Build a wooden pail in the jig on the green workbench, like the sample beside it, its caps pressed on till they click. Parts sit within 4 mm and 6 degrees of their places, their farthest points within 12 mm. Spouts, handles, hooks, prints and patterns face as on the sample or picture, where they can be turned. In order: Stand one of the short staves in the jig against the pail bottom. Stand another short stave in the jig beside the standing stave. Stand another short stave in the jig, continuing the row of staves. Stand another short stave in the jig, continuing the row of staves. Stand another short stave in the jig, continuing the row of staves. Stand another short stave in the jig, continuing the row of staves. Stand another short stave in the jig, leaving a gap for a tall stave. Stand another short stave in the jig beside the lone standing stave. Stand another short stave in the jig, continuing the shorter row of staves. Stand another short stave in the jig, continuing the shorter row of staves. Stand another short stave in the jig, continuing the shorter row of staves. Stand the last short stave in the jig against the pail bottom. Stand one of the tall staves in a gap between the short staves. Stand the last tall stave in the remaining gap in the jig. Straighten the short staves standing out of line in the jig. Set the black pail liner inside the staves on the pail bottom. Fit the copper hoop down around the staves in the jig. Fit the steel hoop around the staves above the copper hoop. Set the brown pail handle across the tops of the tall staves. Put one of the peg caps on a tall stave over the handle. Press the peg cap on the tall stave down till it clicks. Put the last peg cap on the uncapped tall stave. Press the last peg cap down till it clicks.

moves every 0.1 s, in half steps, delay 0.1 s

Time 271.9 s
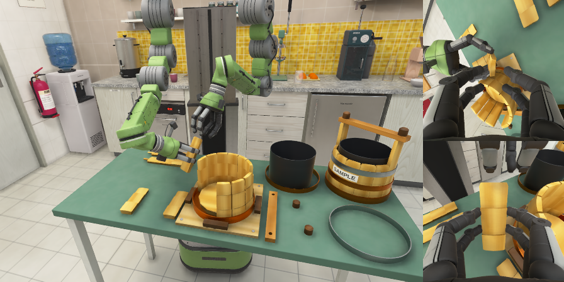C525 R477606451564553556567498426038t518473646i518528646m482527646r482473646e443542486 L489588459464587467564548559034t519525647i518475647m482475646r482525647e555563533

hold
R500498502
hold
hold
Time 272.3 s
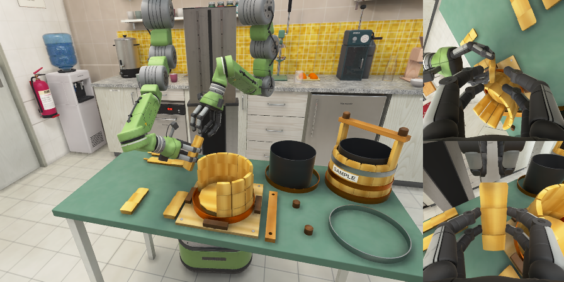C525 R478606451565550557566500425038t518473646i518528646m482527646r482473646e443542486 L488588460463587467565550557034t519525647i518475647m482475646r482525647e558564535

hold
L501500504
R500500502 L500502502
hold
hold
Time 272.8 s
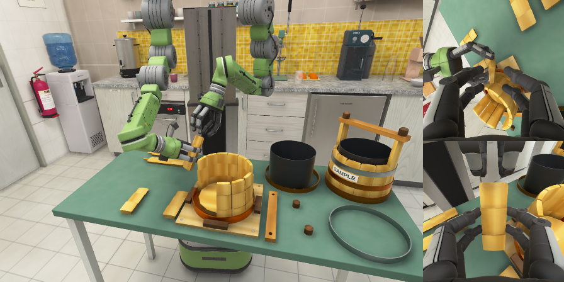C525 R478606452565550557566500425038t518473646i518528646m482527646r482473646e443542486 L488588460463587467565550557034t519525647i518475647m482475646r482525647e558564535

hold
L490516494500502500500t500497500i500503500m500502500r500497500
L484530485500504502500t500495500i500506500m500504500r500495500
L484528485500504502500t500495500
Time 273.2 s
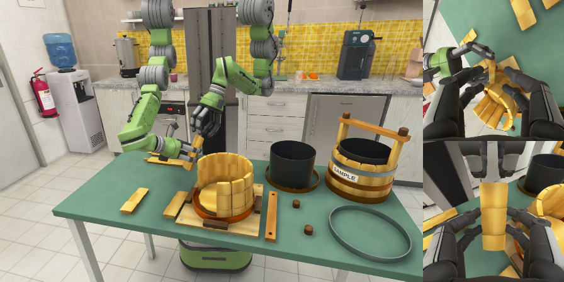C525 R478606452565550557566500425038t518473646i518528646m482527646r482473646e443542486 L487590460462587467565550557033t519525647i518475647m482475646r482525647e557564535

L492518493t500495500i500506500m500504500r500495500
L496508499t500495500i500506500m500504500r500495500
Lt500495500i500506500m500504500r500495500
Lt500495500i500506500m500504500r500495500
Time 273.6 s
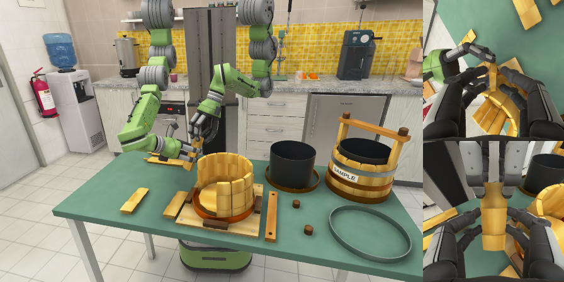C525 R478606452565550557566500425038t518473646i518528646m482527646r482473646e443542486 L485594457461587468566550556020t519518647i518482647m482480646r482519647e556565533

Lt500495500i500506500m500504500r500495500
L500500502t500495500i500506500m500504500r500495500
Lt500499500i500506499m500504500r500495500
Li500501499m500504500r500499500
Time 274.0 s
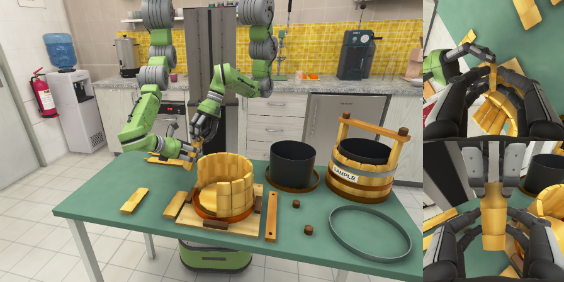C525 R478606452565550557566500425038t518474646i518528646m482527646r482473646e443542486 L485594457461587468566550556009t519513647i518488648m482485646r482513647e556565533

Lm500504501
Lm500504500r500500499
Lm500502500
Lt500495499i500507498m500504498r500493498
Lt500492497i500512496m500509496r500488496
Rt500506499i500491498m500490498r500510498 Lt500489496i500515494m500513494r500484494
Rt500502499i500497499m500497499r500503499
Rt500499500i500501500m500501500r500499500 Lt500491496r500486494
Rt500499500i500501500m500501500r500499500
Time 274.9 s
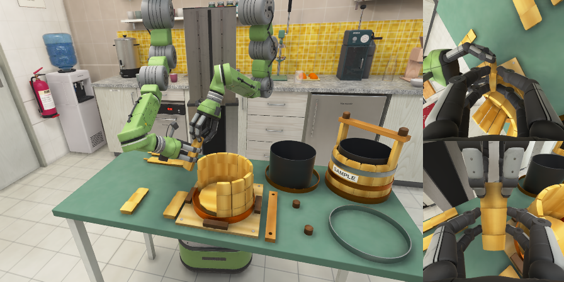C525 R478606452565550557566499425040t518472646i518529646m482528646r482472646e443542486 L485594457461587468566550556007t519512647i518489647m482489646r482512646e556565533

Rt500498500i500502500m500502500r500498500
Rt500498500i500502500m500502500r500498500
Rt500497500i500503500m500503500r500497500
Ri500502500
R498498500t500498500
R490492494
